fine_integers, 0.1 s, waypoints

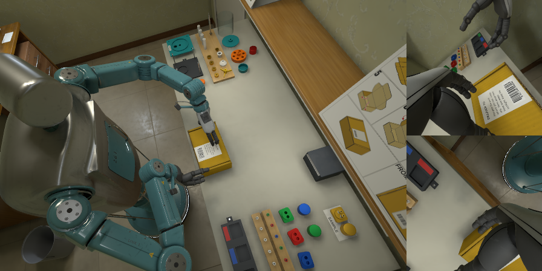R 414 -161 173, 95 0 -31, -31 0 -95, 81, tips 15 -1 125, 21 95 125, 4 95 125. L 487 16 148, 0 0 -100, -20 98 0, 79, tips 15 0 125, 22 -95 126, 4 -93 125. Base. Camera 442 -428 993, 2 47 -88, 95 -28 -13
41366,-16097,17309,-14382,14376,-10445,8106,1485,-129,12466,2144,9471,12521,389,9482,12528,48656,1592,14771,-3106,31231,-16,7898,1480,-1,12500,2151,-9509,12586,405,-9289,12545,0,0,0

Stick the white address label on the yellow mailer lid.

41344,-16071,17312,-14385,14380,-10449,8230,1490,-253,12458,2138,9557,12511,395,9586,12520,47078,8432,17711,-3108,31237,-38,8267,1488,204,12476,2148,-9622,12571,402,-9551,12495,17,9,0
